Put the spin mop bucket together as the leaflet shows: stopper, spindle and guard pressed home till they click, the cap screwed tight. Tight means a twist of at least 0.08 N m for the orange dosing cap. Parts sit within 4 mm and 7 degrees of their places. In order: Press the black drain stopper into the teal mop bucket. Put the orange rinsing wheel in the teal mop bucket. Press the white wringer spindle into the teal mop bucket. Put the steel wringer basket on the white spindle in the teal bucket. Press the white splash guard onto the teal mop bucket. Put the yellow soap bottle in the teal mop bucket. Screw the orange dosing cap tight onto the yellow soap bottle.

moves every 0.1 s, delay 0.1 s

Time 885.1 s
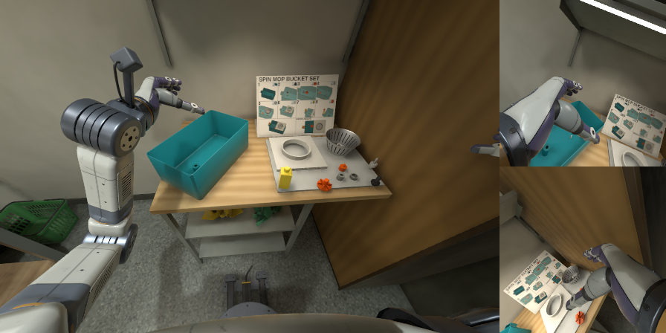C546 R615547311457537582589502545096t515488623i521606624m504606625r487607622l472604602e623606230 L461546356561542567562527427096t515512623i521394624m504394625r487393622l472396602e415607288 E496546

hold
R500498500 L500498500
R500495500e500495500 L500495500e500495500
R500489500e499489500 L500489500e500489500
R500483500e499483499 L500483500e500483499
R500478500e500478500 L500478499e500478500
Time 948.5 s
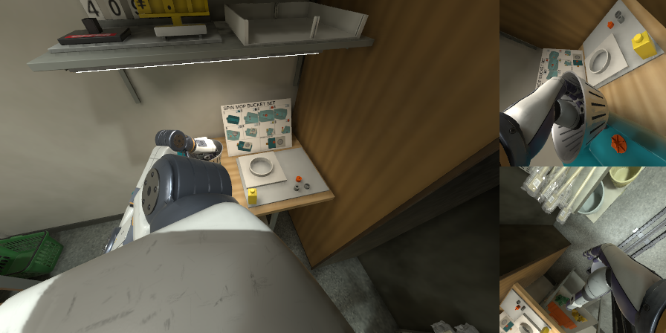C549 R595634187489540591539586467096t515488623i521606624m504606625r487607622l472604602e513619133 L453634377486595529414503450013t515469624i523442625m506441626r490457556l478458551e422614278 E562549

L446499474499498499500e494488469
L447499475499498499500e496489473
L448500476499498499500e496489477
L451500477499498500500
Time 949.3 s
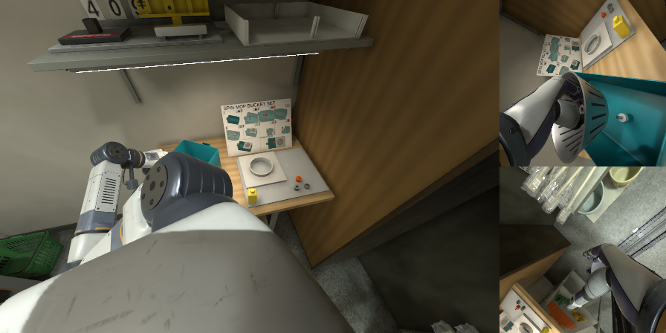C549 R595634187489540591539586467096t515488623i521606624m504606625r487607622l472604602e513619133 L415635359487596526416503446013t515469624i523442625m506441626r490457556l478458551e417605260 E562549

L497513498
L500507499
hold
hold
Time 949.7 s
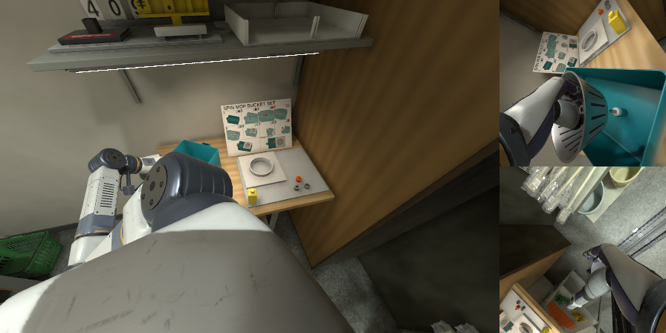C549 R595634187489540591539586467096t515488623i521606624m504606625r487607622l472604602e513619133 L412640357487596525416503446013t515469624i524443625m505441626r490457556l478458551e418606258 E562549

hold
L501504499502500503500
L502510498505500505500
L503519497506500506500
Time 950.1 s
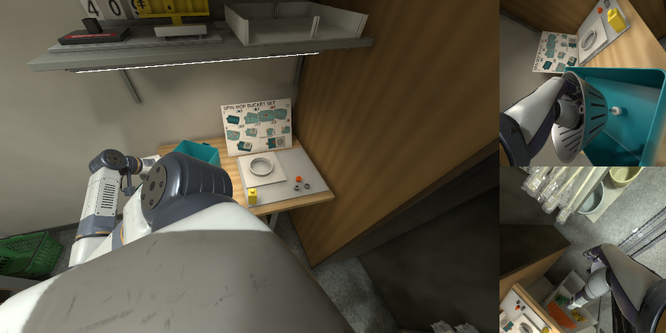C549 R595634187489540591539586467096t515488623i521606624m504606625r487607622l472604602e513619133 L412641357485595527416502446013t515469624i524443625m505441626r490457556l478458551e419606258 E562549

L503525497506500505500
L502529498504500504500
L501529499
L501524501
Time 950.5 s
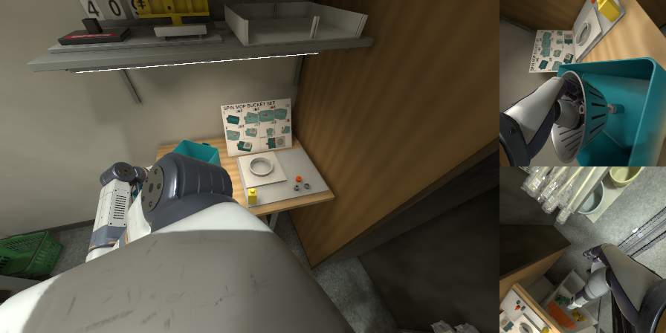C549 R595634187489540591539586467096t515488623i521606624m504606625r487607622l472604602e513619133 L413651357479592533416501446013t515469624i524443625m505441626r490457556l478458551e425611254 E562549

L500519500e503503500
L500510500e500499500
Le499498499
hold
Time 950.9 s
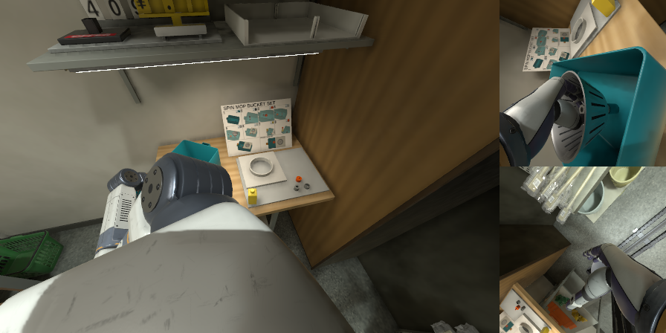C549 R595634187489540591539586467096t515488623i521606624m504606625r487607622l472604602e513619133 L413657357479592533416500446013t515469624i524443625m505441626r490457556l478458551e427613254 E562549

Lm500514493
hold
L500501500
L501503499500500499500e496497499
L501504499e494494498
L500505499e493493498
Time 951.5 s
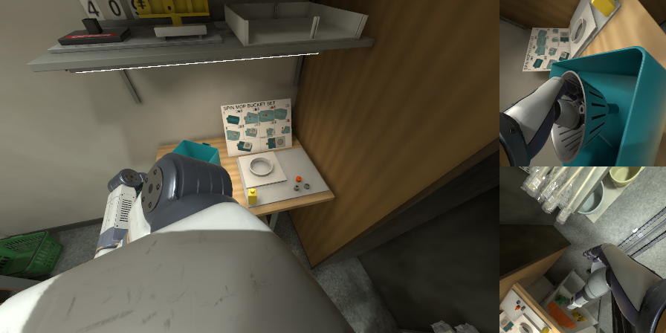C549 R595634187489540591539586467096t515488623i521606624m504606625r487607622l472604602e513619133 L413658357479592533416501446013t515469624i524443625m505441626r490457556l478458551e426612254 E562549

L500505500e494494499
L500506500e494494499
L500506500e494494499
L500506500e494494499
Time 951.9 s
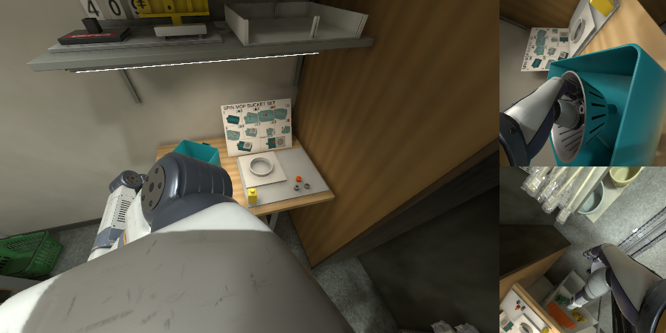C549 R595634187489540591539586467096t515488623i521606624m504606625r487607622l472604602e513619133 L413660357480592533416501446013t515469624i524443625m505441626r490457556l478458551e424609253 E562549

L500505500e494494499
L500505500e495494500
L500505499e495494500
L500506499e495494500
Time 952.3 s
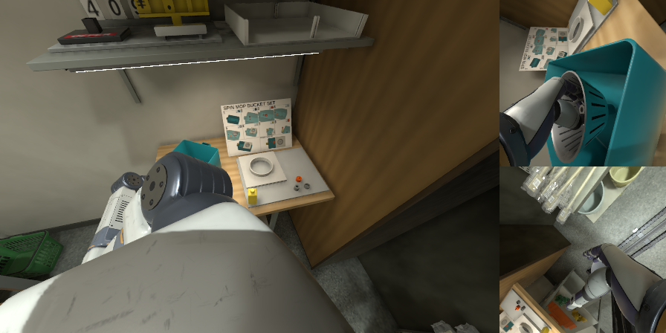C549 R595634187489540591539586467096t515488623i521606624m504606625r487607622l472604602e513619133 L413662357480592533416501446013t515469624i524443625m505441626r490457556l478458551e422607253 E562549

L501506500e496496500
L500505500
L500505500
L500506499
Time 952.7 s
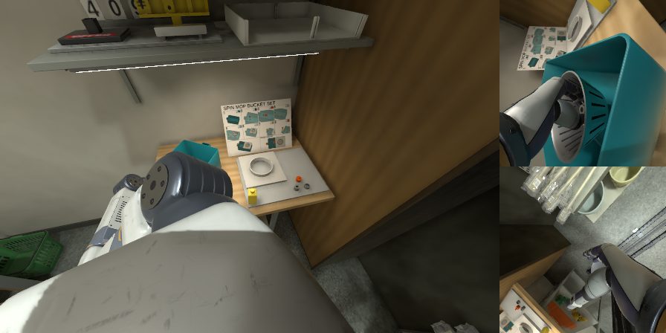C549 R595634187489540591539586467096t515488623i521606624m504606625r487607622l472604602e513619133 L413665357480592533416501446013t515469624i524443625m505441626r490457556l478458551e420606253 E562549

L501506500
L500506500
L500504500
L500499500
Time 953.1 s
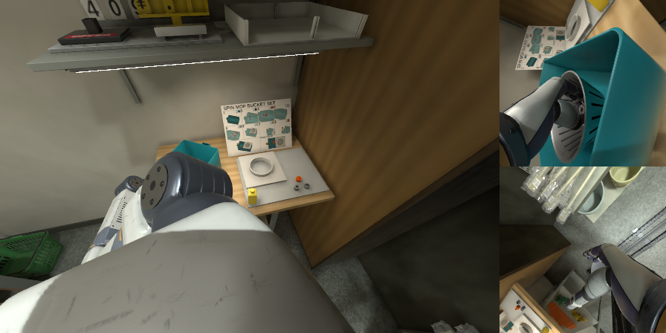C549 R595634187489540591539586467096t515488623i521606624m504606625r487607622l472604602e513619133 L413667357480592533416501446013t514469624i524443625m505441625r490457556l478458551e421607254 E562549

L500499500
hold
hold
hold
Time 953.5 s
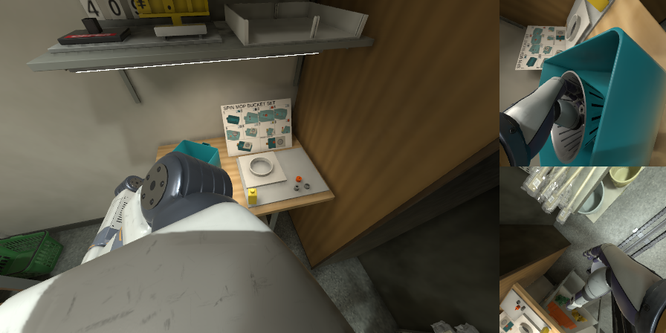C549 R595634187489540591539586467096t515488623i521606624m504606625r487607622l472604602e513619133 L413667357480592533416501446013t514469624i524443625m505441625r490457556l478458551e421606253 E562549

hold
Lt500488497i499504499m500509496
L500499500t500498500i500501500m500502500
L500498500t500502500i500498500m500498500
L500496500t500503500i500496500m500496500
